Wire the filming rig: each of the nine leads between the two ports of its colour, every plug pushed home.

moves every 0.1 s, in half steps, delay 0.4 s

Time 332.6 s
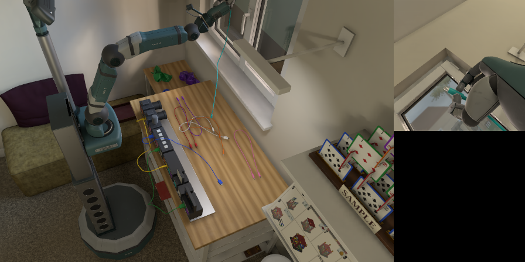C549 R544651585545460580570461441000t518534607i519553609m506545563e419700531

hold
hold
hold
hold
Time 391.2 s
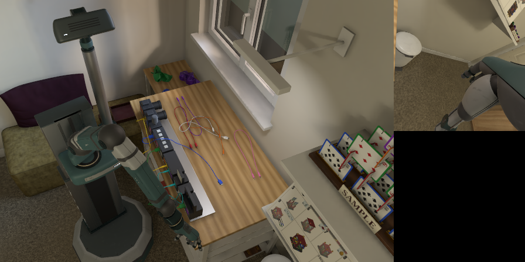C549 R509837386493598482594501467071t515488623i516606624m506543574e432721435

B500500578
B500500574
R499500498 B500500570
B500500565
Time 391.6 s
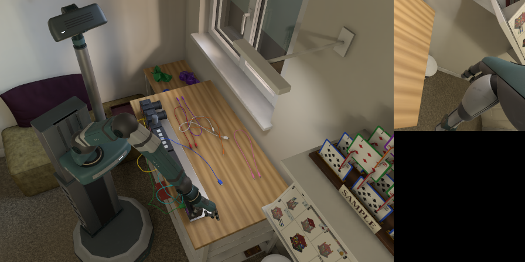C549 R527837420497598480599501489071t515488623i516606624m506543574e442721450

B500500557
B500500547
B500500537
R500500497 B500500526
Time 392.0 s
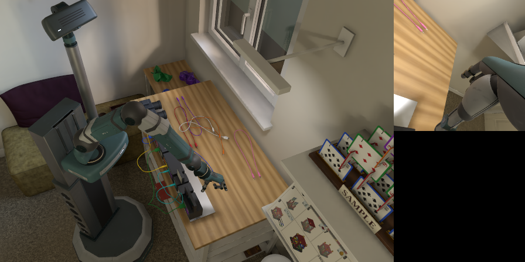C549 R538837456501598480599501511071t515488623i516606624m506543574e448721466

B500500515
R500500497
hold
hold
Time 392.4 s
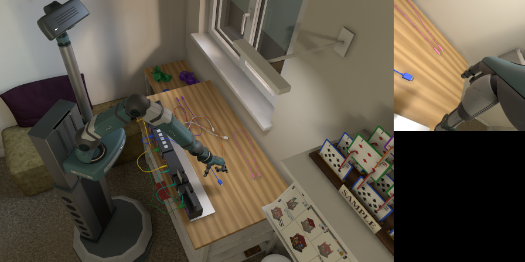C549 R540837478504598480597501524071t515488623i516606624m506543574e450721478

hold
R503516500t500503501i500497501
R506538500t500511501i500489501
R513566502t500511501
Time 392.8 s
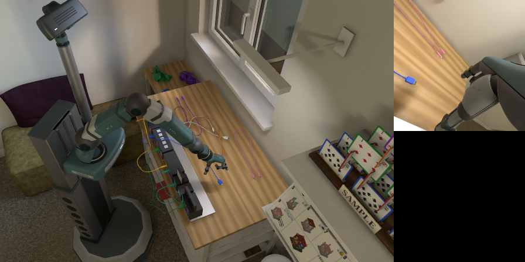C549 R540837480504598480597501526071t515488623i516606624m506543574e450721480

R517586504t500513500i500486500
R518602505t500511500i500487500
R518604505500498500500t500512500i500486500
R517602504t500513500i500487500
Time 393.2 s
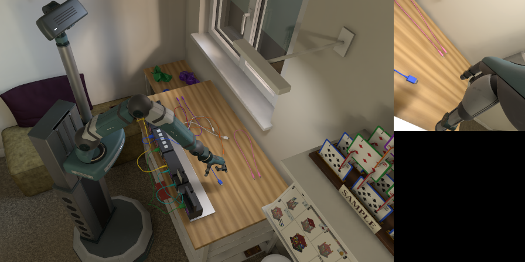C549 R540841480504598480597501526066t515492624i516601625m506543574e452724480

R515594505t500512500i500488500
R511574504t500510500i500495500
R507548502t500507500i500496500
R503524500t500499500i500498500
